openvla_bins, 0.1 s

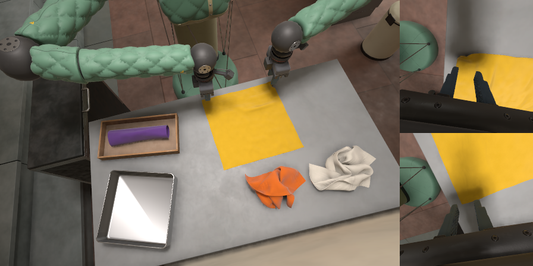R 28 -154 859, 10 35 93, 11 93 -36, 30. L 283 -218 854, 10 35 93, 15 92 -36, 31. Base. Camera 830, -10 -35 -93

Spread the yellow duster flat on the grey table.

128 128 128 127 126 122 71 128 128 128 128 126 124 73 128 128 128
